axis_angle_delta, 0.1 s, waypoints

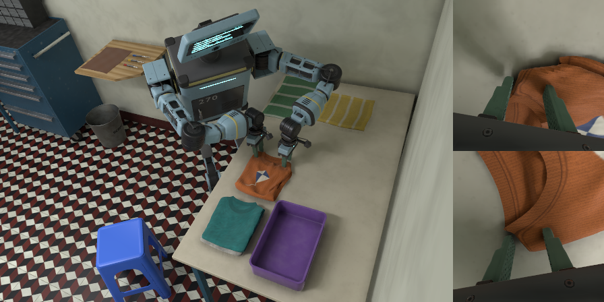R 328 106 807, 10 -1 -100, 64 -77 7, 39. L 441 202 809, -1 -10 -99, 65 -76 7, 42. Base. Camera 1556 -263 2118, -70 12 -70, 30 94 -13

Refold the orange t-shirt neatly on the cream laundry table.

right position: 0.0 0.0 -1.4; rotation: -0.70 0.66 0.29 0.1
left position: 0.1 0.0 -1.5
base: 0.0 0.0 0.0
